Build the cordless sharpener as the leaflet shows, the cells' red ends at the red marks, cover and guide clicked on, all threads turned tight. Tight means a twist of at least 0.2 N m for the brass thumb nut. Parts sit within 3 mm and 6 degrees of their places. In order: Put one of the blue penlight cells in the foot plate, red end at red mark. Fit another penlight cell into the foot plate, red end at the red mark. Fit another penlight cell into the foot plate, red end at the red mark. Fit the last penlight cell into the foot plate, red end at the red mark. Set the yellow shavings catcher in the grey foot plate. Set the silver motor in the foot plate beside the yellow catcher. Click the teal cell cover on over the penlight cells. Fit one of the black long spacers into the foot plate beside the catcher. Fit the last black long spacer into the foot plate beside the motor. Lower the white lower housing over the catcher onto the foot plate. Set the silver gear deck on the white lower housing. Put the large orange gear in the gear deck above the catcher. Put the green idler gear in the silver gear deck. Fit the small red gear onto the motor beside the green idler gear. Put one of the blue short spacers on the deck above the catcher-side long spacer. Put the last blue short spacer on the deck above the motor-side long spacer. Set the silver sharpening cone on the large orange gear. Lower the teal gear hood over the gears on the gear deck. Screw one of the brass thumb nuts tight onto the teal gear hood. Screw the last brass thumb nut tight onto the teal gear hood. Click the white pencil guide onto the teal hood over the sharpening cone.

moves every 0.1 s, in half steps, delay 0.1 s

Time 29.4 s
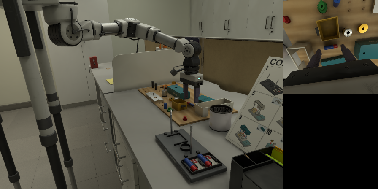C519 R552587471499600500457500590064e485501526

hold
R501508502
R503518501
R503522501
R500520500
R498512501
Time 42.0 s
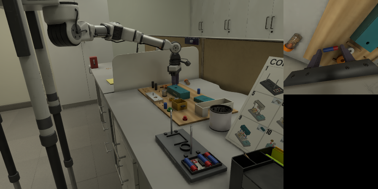C519 R546592549500600500458500409048e460504542

hold
hold
R500500500500500500495
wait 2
R500492500
R500478500
R499448498500502500500
R498422490500504500500
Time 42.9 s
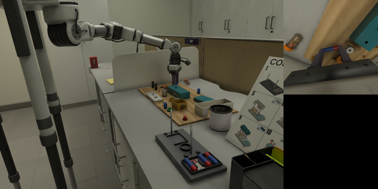C519 R546589549500600500457500410048e459501543

R497404464500514500500
R496400434500524500500
R493410403500534500500e491450500
R490428382499542503500
R491458369499548503500
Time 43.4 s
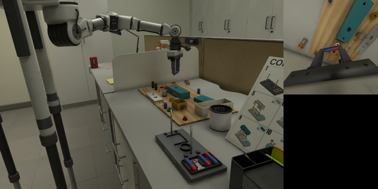C519 R545565533500600500440500420048e456488543

R492482366498548501500
R490496367500548500500
R491500369500548500500
R491502369498548501500
R491500369498548501500
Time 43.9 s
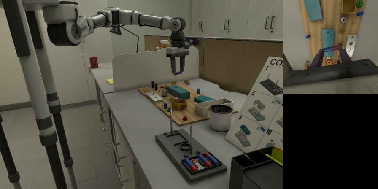C519 R542561498500600501411500454048e464485539

R488500368498548501500
R490500367500548500500
R491500369500548500500
R491500369498548501500
R489500370498548501500
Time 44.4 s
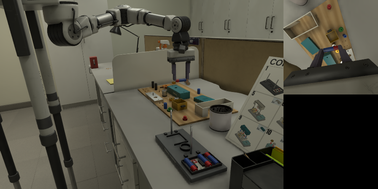C519 R539561463499600500400500497048e481485527

R489500370500548500500
R491500369499548498500
R490500367497548499500
R491500369498548501500
R489500370500548500500
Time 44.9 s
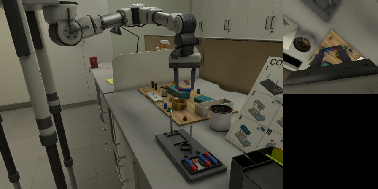C519 R536561428499600500409500540048e499487506

R491500369500546500500
R490500367500546500500
R489500370500548500500
R489500370497548499500
R489498370497548499500
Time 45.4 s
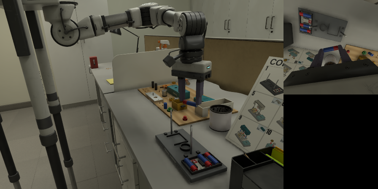C519 R533561389499600500438499579048e511490476

R491502373499546498500
R492518392500538500500
R495538417500530500500
R497562453497518499500
R500580480
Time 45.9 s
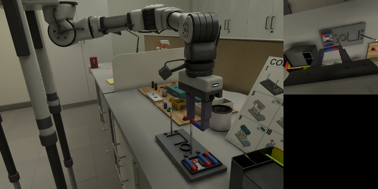C519 R531566365499600500465499594048e513497452

R502584495500502500500
R500576500
R498552501500500500500
R501528502
R501510502
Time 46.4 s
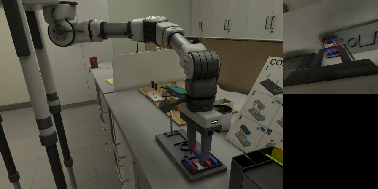C519 R531584363499600500467500594048e512505450

hold
R500500500
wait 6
R500502500
R500504500
R500506500
R499508498
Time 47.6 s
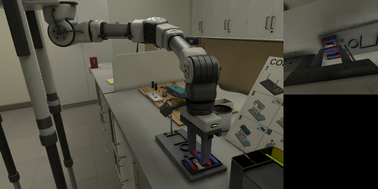C519 R532586364499600500467500594048e512506450

R499508498
R500508500
R500508500
R500508500
R500508500
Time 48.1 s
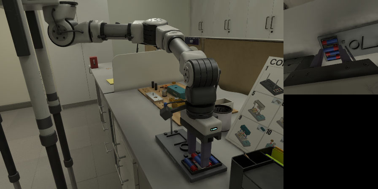C519 R531588364499600500467500594048e512507449

R500506500
R500506500
R500508500
hold
R500502500
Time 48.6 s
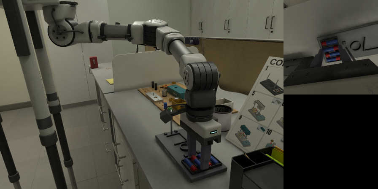C519 R531590364499600500467500594048e512508449

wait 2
R500500500500498500510
R500500500500498500506
R500500500500500500500
hold
R500496500
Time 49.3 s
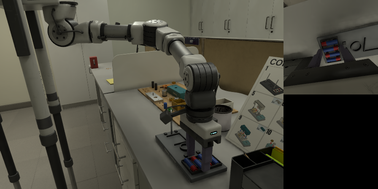C519 R531590364499600500466500594058e512508449

R500488500
R500468500
R500440500
R500420500
R498414501
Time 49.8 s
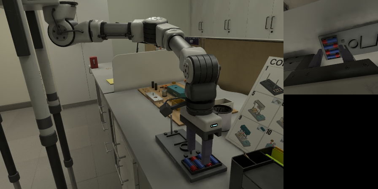C519 R531581363499600500466500594054e513502450

R500426500
R500448500
R501472508500494500500
R500490520500484500500
R501498539500464500514
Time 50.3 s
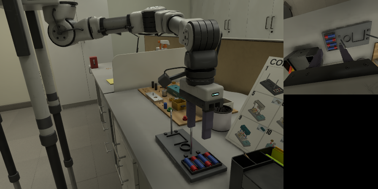C519 R531567365499600500463500593054e513495453

R504500564500442500500
R505500583500428500500
R503500592500420500500
R504502594501414502500e490492587
R505502596501414502500e485494587
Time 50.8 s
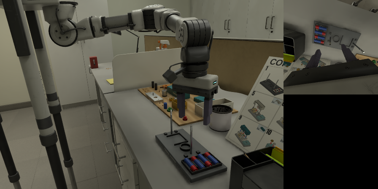C519 R532566384500600500417500556068e512492474

R505500596500414500500
R505500596500414500500
R502500595501414502500
R504500594501414502500
R505500596500414500500
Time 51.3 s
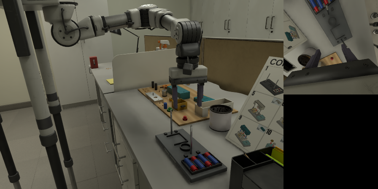C519 R533567409499600500402499480068e505489496

R505500596500414500500
R504500594501414502500
R504500594501414502500
R505502596501416502500
R503504597500416500500
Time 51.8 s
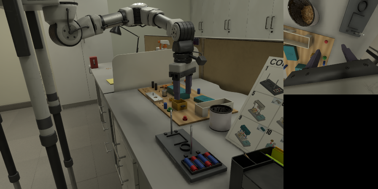C519 R534567435499600499445499416068e493485515

R504516594502414499500
R504536594502414499500
R504554590501420502500
R504564579500430500500
R504556559500446500500
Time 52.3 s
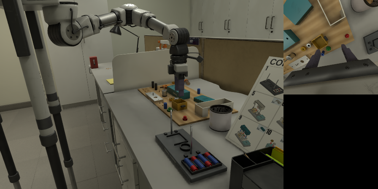C519 R535577461499600499524500403068e482487527

R502536534500468500500
R500516515500486500500
hold
hold
R500500500
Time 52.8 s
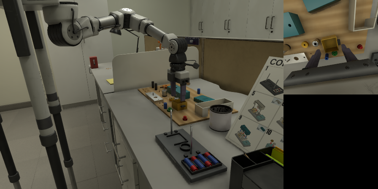C519 R536582466499600499538500408068e480489529

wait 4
R500504500
R502510499
R502520499502500499500
R502528499
R500524500
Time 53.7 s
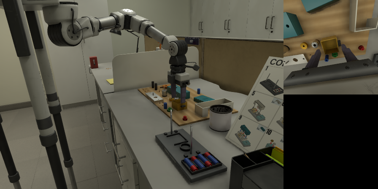C519 R536587466499600500538500408068e481491528

R501514502
R501506502
R500502500
hold
R500500500500500500480
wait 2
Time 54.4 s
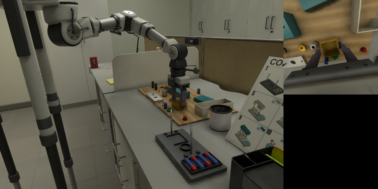C519 R536588466499600500538500408068e481493528

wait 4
R500500500500500500496
hold
hold
R500492500
R500478500
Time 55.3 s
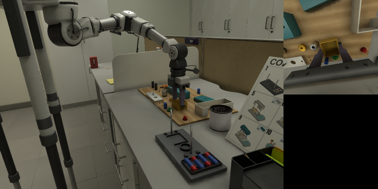C519 R536587466499600500538500408051e481492528

R500452500
R498428496500502500500
R494412481500512500500
R491408460501528502500
R487420429501548502500
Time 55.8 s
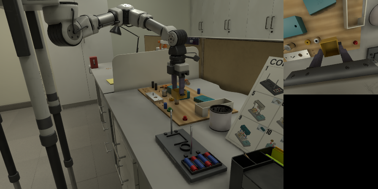C519 R535569462500600500529500404051e479482528

R479440402498566501500
R476466384498578501500
R475486378500584500500
R475498376500584500500
R475500376500584500500
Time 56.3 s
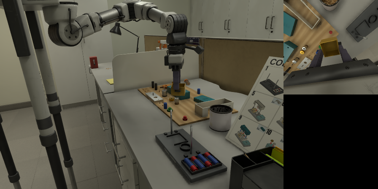C519 R529560433499600501460500408051e493480513

R475500376498584501500
R475500378498582501500
R476500390500576500500
R479500407500564500500
R486500437498544501500
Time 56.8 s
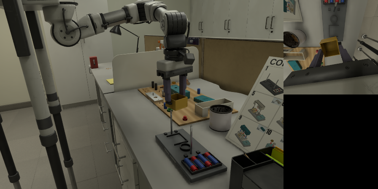C519 R522560403499600501410500456051e506484490

R494502466498524501500
R499516487
R499534498499502498500
R500558500
R500574500
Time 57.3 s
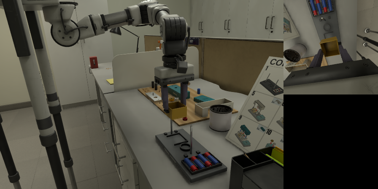C519 R522569398499600500406500467051e508488485

R500578500e508548492
R500570500
R500548500
R501524502500500500500
R501508502
